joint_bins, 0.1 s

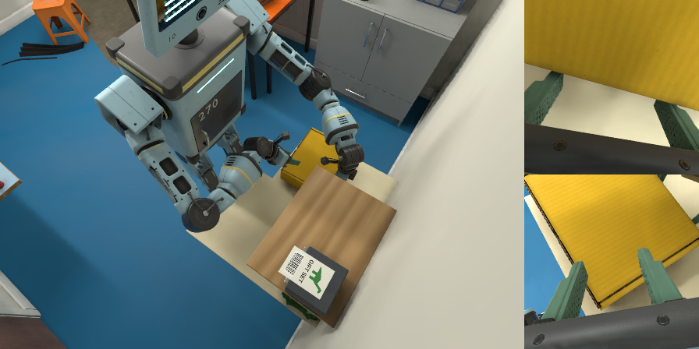R joints 71 20 -98 116 -154 59 34, 348 83 917, 39 55 -74, 92 -32 24, 54. L joints 64 16 -67 56 -123 81 -137, 544 154 817, 0 -2 -100, -12 99 -2, 96. Torso joints 515. Base. Camera 639 -453 1936, -30 35 -89, 80 59 -3

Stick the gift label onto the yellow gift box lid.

122 141 134 133 121 114 132 125 128 128 128 128 128 128 128 222 128 128 128 128
